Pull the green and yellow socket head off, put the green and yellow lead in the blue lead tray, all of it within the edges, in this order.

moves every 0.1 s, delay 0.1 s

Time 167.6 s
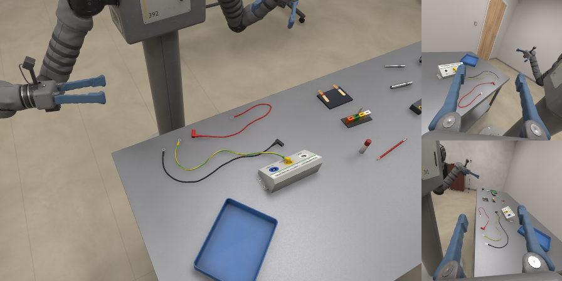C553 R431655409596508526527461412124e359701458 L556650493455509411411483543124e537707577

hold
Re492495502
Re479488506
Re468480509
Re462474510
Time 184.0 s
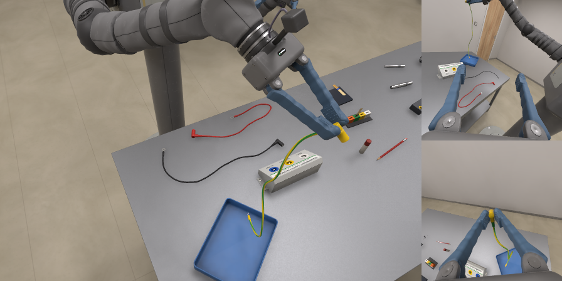C553 R553597327568544442435500424011e442604401 L556650493455509411411483543124e537707577

hold
hold
hold
hold
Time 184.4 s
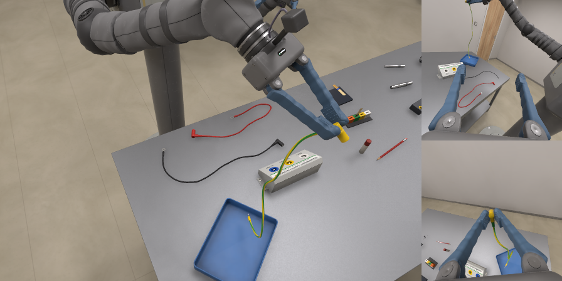C553 R553597327568544442435500424011e442604401 L556650493455509411411483543124e537707577

hold
hold
hold
hold
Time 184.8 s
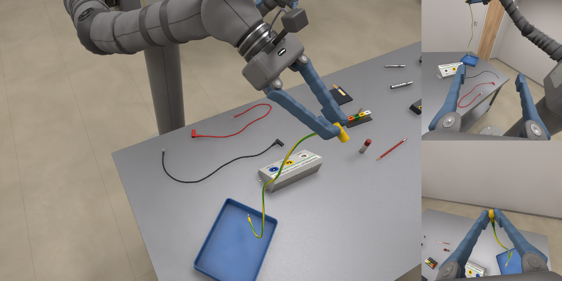C553 R553597327568544442435500424011e442604401 L556650493455509411411483543124e537707577

hold
hold
hold
hold
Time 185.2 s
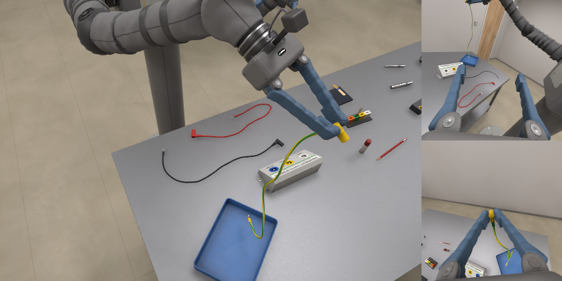C553 R553597327568544442435500424011e442604401 L556650493455509411411483543124e537707577

hold
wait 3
R499509501500498500500
R497519501500497500500
R496531501500494500500
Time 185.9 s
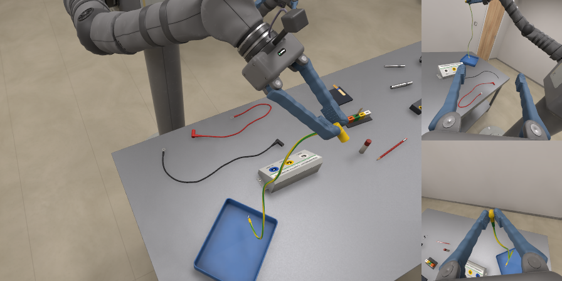C553 R553599327569544442435500424011e441606400 L556650494455509411411483543124e537707577

R495539501500492500500e478525487
R495544501500491500500
R493547501500491500500
R493548500500492500500
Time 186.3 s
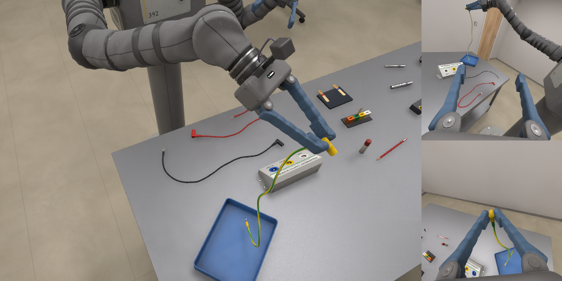C553 R552612327573544448442500419011e433615396 L556650494455509411411483543124e537707577

R494548499501492500500
R494547497501493501500
R494547495502494501500
R494547493503495501500
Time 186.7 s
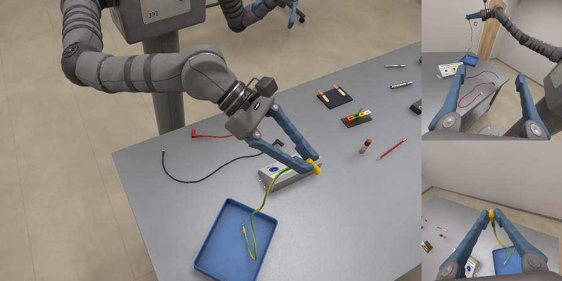C553 R550626327577544454448500414011e429623394 L556650494455509411411483543124e537707577

R494548491503496501500
R494547489504498501500
R493547488504499502500
R493547487505501502500
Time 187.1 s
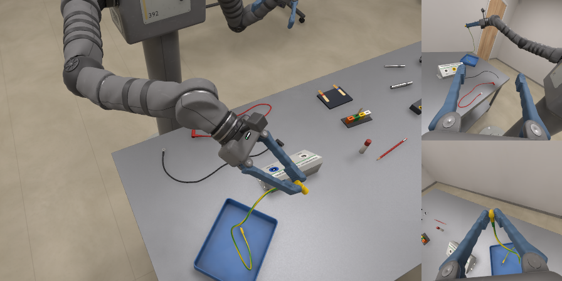C553 R548641324579547459453503412011e428632394 L556650493455509411411483543124e537707577

R493547487505502502500
R493547488506504502500
R492547489506505503500e504512503
R492547491507507503500
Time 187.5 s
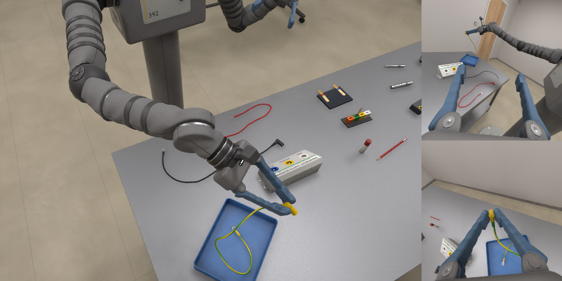C553 R545659319576551461451508413011e429639395 L556650493455509411411483543124e537707577

R491547493507509503500
R491548496507511503500
R491548498507512503500
R491548501507513502500
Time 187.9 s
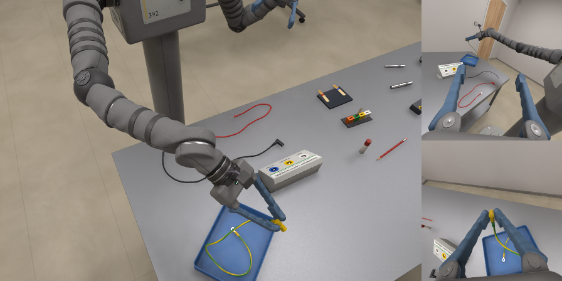C553 R542675317570557458442513420011e430644396 L556650493455509411411483543124e537707577

R491548503506514502500
R492547506506515502500
R493547509506516502500
R496546512506517501500
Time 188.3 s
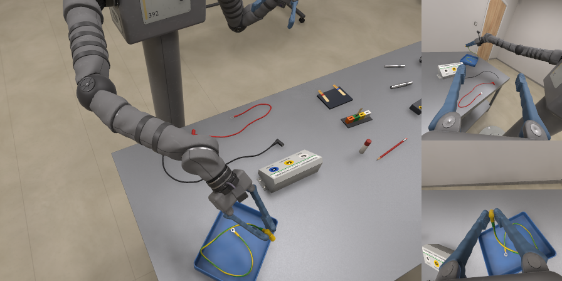C553 R540689318563561452431516430011e430648397 L556650493455509411411483543124e537707577

R497546514505517501500
R499545515504517501500
R500544517503517501500
R501540517503516500500
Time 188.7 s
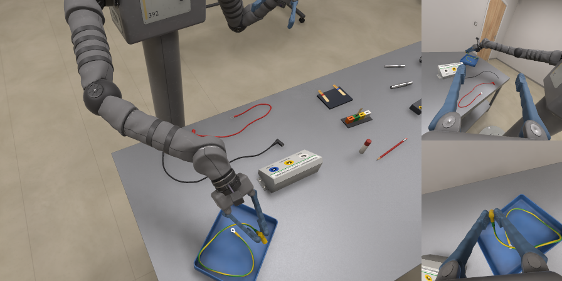C553 R538705322552565445418520446011e432655399 L556650493455509411411483543124e537707577

R502536516502514500500
R501531514501512500500
R502526512501510500500
R501520510501508500500
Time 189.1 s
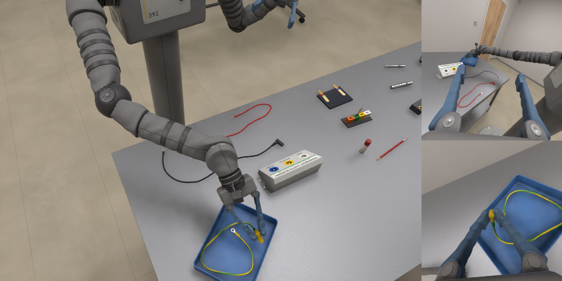C553 R539717328542567439410521461011e437661403 L556650493455509411411483543124e537707577

R501515508501506500500
R500510505500504500500
hold
hold
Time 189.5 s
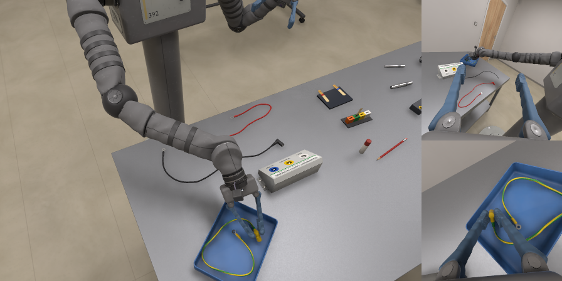C553 R539723331537568437408521468011e440665406 L556650493455509411411483543124e537707577

hold
hold
R500500500500500500521
hold
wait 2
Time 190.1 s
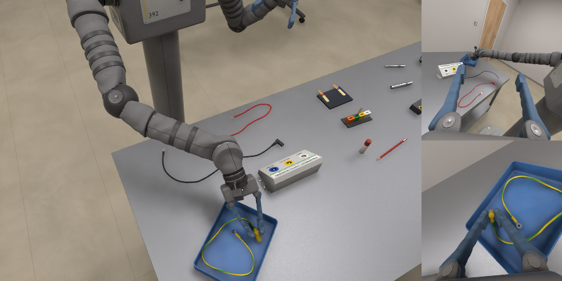C553 R539724331537568436407521468011e440665406 L556650493455509411411483543124e537707577

hold
hold
R500494501e498495496
R498484503
